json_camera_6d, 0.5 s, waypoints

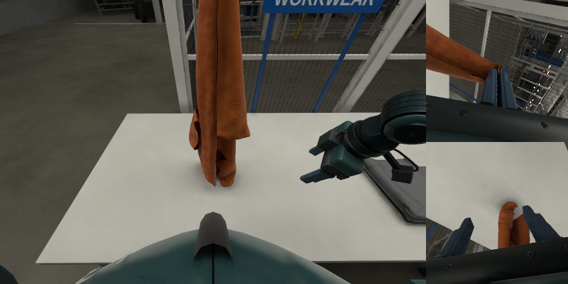R 252 57 423, -18 44 88, -52 72 -47, 80. L -3 -349 202, 0 -29 96, 0 -96 -29, 3. Base. Head 0 45. Camera 1431, 0 -71 -71
{"right": {"position": [0.252, 0.057, 0.423], "rotation": [0.836, 0.539, -0.103, -0.519, 0.717, -0.466], "gripper": 0.080}, "left": {"position": [-0.003, -0.349, 0.202], "rotation": [-1.000, -0.004, 0.000, 0.004, -0.956, -0.293], "gripper": 0.003}, "base": [0.000, 0.000, 0.000], "head": [0.001, 0.785]}

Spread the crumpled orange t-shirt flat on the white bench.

{"right": {"position": [0.251, 0.057, 0.422], "rotation": [0.838, 0.535, -0.105, -0.517, 0.717, -0.468], "gripper": 0.080}, "left": {"position": [-0.004, -0.349, 0.201], "rotation": [-1.000, -0.004, 0.001, 0.003, -0.955, -0.296], "gripper": 0.000}, "base": [-0.002, -0.036, 0.000], "head": [0.004, 0.791]}
